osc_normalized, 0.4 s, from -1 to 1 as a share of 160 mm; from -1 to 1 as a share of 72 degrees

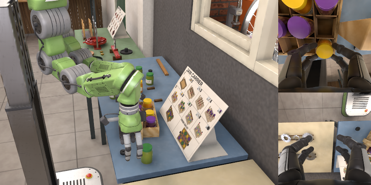R 296 -569 240, 0 0 -100, 0 100 0, 66, tips 18 -41 147, 18 41 147, -18 41 147, -18 -41 147. L 358 -184 86, -1 0 -100, -17 -99 0, 38, tips 19 27 146, 18 -27 146, -18 -26 146, -18 26 146. Base. Camera 157 -1266 841, 21 85 -48, 97 -24 -1

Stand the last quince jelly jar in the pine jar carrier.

[0.000, 0.000, 0.000, 0.000, 0.000, 0.000, -0.05, 0.000, 0.000, 0.000, 0.000, 0.000, 0.000, 0.000, 0.000, 0.000, 0.000, 0.000, 0.000, -0.009, 0.111, 0.279, 0.000, 0.000, 0.000, -0.05, -0.001, 0.048, 0.008, 0.000, -0.048, 0.008, 0.000, -0.047, 0.008, 0.000, 0.054, 0.008, 0.000, 0.000, 0.000]
